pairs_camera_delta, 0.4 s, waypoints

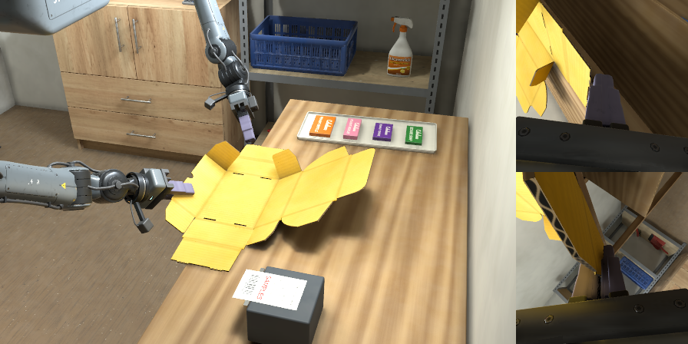R -168 45 1371, 71 7 70, -61 55 57, 7. L -24 -98 1648, 24 90 -36, 20 32 93, 0. Base. Camera 784, -2 -85 -52

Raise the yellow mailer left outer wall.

R: position x=+0 y=+0 z=+0 rotation rx=-0.3 ry=-0.4 rz=+0.4 grip=-7 | L: position x=+4 y=+33 z=-23 rotation rx=+8.7 ry=+3.7 rz=+6.0 grip=+1 | base forward=+0 left=+0 turn_left=+0.0
